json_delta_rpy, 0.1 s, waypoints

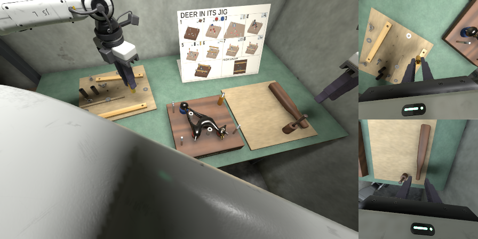R 630 -298 163, 0 0 -100, 61 -79 0, 44. L 412 368 142, 0 0 -100, -15 -99 0, 19. Base. Head 25 59. Camera 131 29 540, 46 22 -86, 42 -91 0

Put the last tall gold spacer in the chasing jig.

{"right": {"position": {"x": 0.0, "y": 0.5, "z": 0.3}}, "left": {"position": {"x": -1.4, "y": -32.3, "z": 8.5}, "rotation": {"roll": -0.3, "pitch": -0.2, "yaw": -3.3}, "grip": 0.00}, "base": {"forward": 0.0, "left": 0.1, "turn_left": 0.0}}
